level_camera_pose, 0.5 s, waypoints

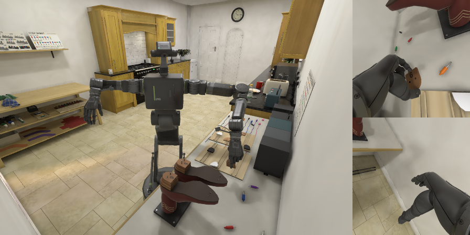R -500 452 918, 0 100 0, -3 0 -100, 96, tips 15 -12 123, 21 106 124, 4 106 125, -13 107 122, -28 104 102. L 315 651 735, 2 100 5, 18 -5 98, 35, tips 15 -12 124, 15 -79 125, 6 -44 64, -10 -41 57, -22 -41 52. Base. Camera 778, 0 44 90, 100 0 0
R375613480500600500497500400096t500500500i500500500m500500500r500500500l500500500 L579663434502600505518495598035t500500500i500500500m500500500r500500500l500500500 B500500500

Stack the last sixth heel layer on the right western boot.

R375613480500600500496500400096 L554638424505600508473494596021t500491499i501508499m500499498r499498498l500500499
